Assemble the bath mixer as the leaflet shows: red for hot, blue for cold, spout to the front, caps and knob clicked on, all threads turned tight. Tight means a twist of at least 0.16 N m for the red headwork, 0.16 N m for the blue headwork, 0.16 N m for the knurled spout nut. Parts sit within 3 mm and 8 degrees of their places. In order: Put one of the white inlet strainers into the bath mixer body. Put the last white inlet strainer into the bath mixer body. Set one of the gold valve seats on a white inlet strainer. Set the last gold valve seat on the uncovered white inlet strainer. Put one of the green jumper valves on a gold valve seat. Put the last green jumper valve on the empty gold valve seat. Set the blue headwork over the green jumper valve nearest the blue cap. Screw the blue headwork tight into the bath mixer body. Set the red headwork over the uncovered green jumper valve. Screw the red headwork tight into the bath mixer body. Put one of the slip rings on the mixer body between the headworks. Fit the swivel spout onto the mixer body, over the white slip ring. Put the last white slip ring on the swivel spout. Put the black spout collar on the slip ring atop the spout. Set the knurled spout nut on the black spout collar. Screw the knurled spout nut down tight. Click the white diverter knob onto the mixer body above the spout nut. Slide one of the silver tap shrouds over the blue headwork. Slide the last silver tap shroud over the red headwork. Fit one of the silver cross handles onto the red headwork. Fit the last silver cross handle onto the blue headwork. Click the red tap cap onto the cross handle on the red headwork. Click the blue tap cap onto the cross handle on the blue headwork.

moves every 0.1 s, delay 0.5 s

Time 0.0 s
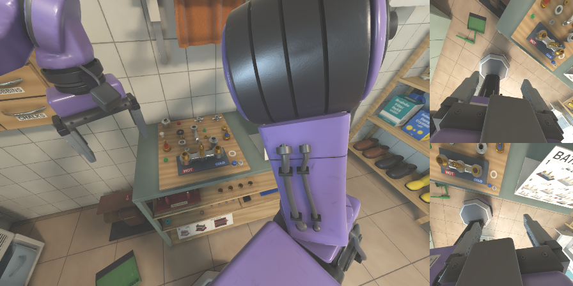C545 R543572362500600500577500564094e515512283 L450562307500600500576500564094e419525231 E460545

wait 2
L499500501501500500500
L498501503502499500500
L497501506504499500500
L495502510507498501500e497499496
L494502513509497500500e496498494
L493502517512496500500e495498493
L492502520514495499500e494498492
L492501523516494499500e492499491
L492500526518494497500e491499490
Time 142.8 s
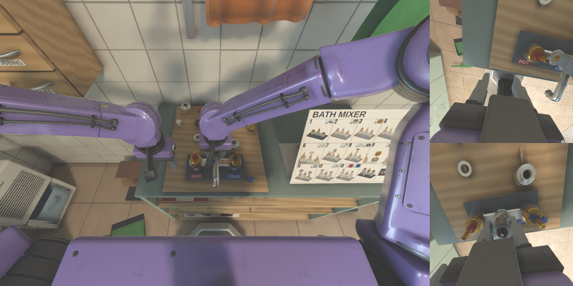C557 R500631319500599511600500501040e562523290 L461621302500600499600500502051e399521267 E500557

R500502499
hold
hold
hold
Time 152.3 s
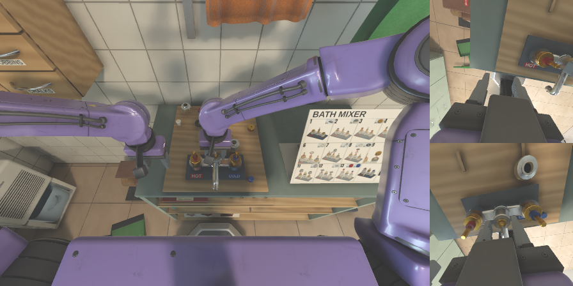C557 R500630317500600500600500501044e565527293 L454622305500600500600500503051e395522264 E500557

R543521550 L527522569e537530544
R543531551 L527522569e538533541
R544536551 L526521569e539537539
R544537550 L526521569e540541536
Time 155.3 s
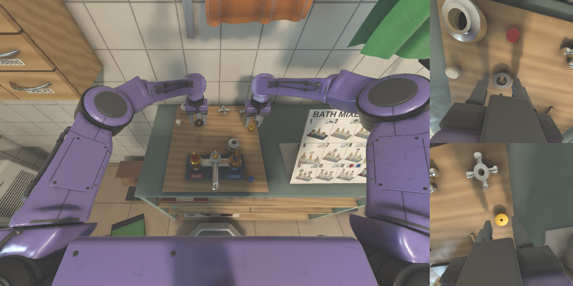C557 R543648368500600500600500501044e583555304 L480653375500600499600500502051e441565308 E500557

hold
hold
hold
hold
L500493500
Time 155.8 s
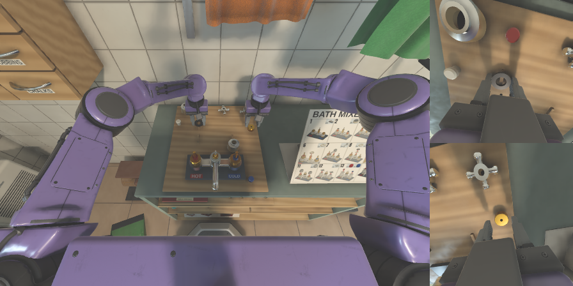C557 R543648368500600500600500501044e583555304 L480653375500600500600500502041e441566308 E500557

L500485498
L504474488e488477497
L509466475
L514461460
L518460449
L519461442
L520462439e487450479
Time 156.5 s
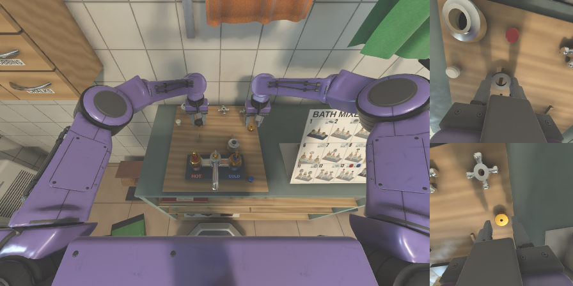C557 R543648368500600500600500501044e582555304 L480651375500600500600500502041e441565308 E500557

L520462438e489454477
L521462438e492457476
L521462438499500500500e495459475
L521462438
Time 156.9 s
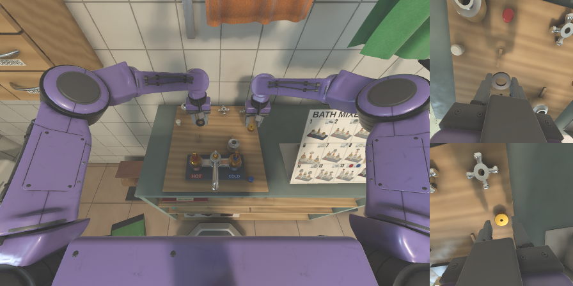C557 R543648368500600500600500501044e583555304 L484640364500600501600500502041e436552305 E500557

L521463438
L520465439
L519475443e503473476
L517487449e504481482
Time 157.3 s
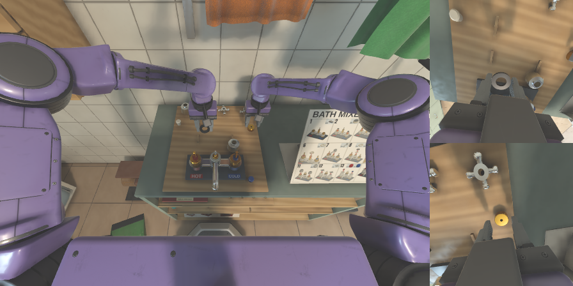C557 R543648368500600500600500501044e583555304 L490629346500600501600500502041e433538299 E500557

L512499463
L508507478
L503508490
hold
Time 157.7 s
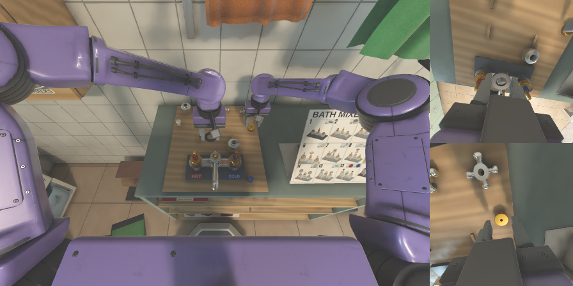C557 R543648368500600500600500501044e582555304 L496618329500600501600500502041e432526291 E500557

hold
hold
hold
hold
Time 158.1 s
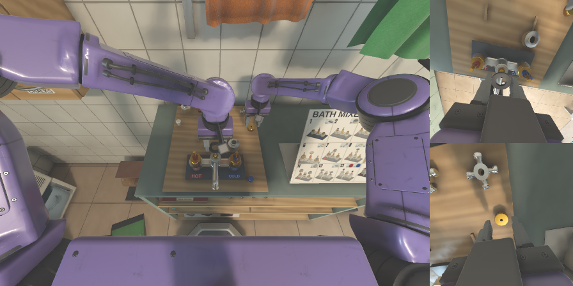C557 R543648368500600500600500501044e582555304 L500617318500600500600500502041e434521286 E500557

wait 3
R500509500 L500512501
R500517500 L500523501
R500522500 L500532501
R500520500 L500533501
R500514499 L500526501
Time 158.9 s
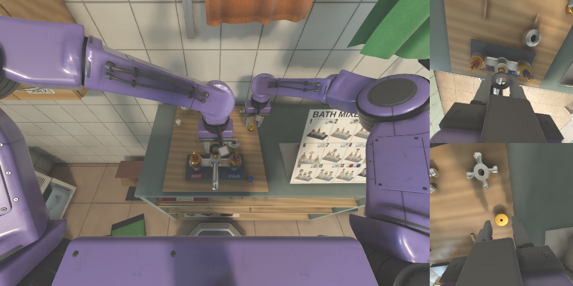C557 R543648368500600500600500501044e582555304 L500618317500600500600500502041e434521287 E500557

R500507499500500500500 L499518500
hold
hold
hold
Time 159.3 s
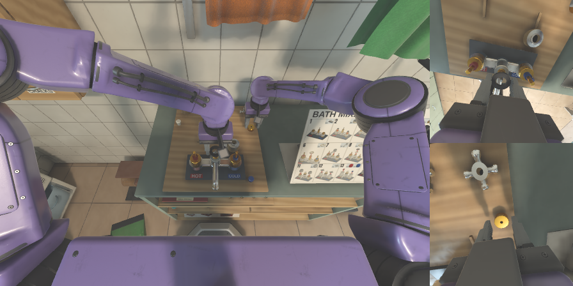C557 R543651368500600500600500501044e582557305 L500623317500600500600500502041e436523288 E500557

R500500500500500500476
hold
hold
hold
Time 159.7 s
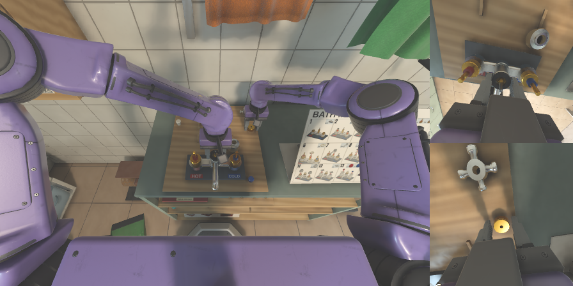C557 R543655368500600500600500501044e581559305 L500630318500600500600500502041e438525290 E500557

hold
hold
L500501500
L500502500500500500510
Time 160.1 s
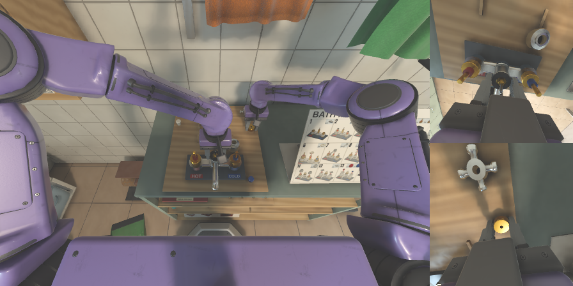C557 R543655368500600500600500501033e581559305 L500630318500600500600500502041e438525290 E500557

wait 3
L500499499
L500492499e495499499
R500499500 L500482500500500500483
R500493500 L498465503
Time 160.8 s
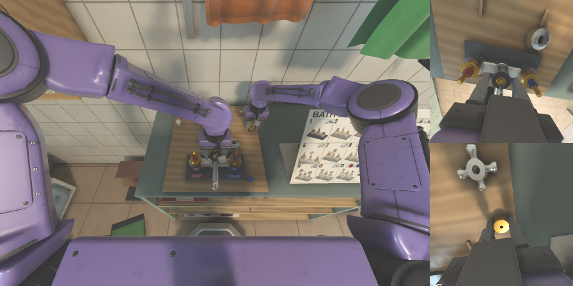C557 R543655368500600500600500501033e581559305 L500631318500600500600500502051e439525291 E500557

R498485498500498500500 L493451509
R490474489500493500500 L484449521e474490488
R480465477500487500500 L473458534e470498494
R469461465500481500500e508470488 L464481546e471510505
R463461457500477500500e507469487 L458504553
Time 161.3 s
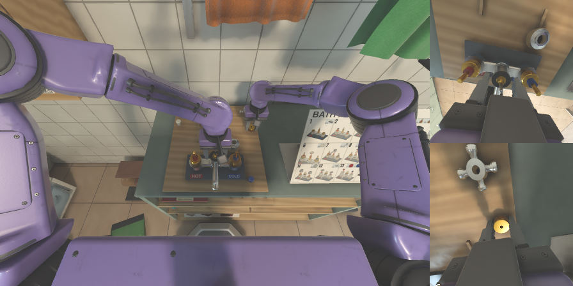C557 R543655368500600500600500501033e581559305 L500629317500600500600500502049e438525290 E500557

R459463452499476500500e504470487 L456522557
R457463450499475500500e500471488 L456531557
R457464448499475500500e497473489 L456536557
R456463447499475500500e495474489 L455537557501501500500
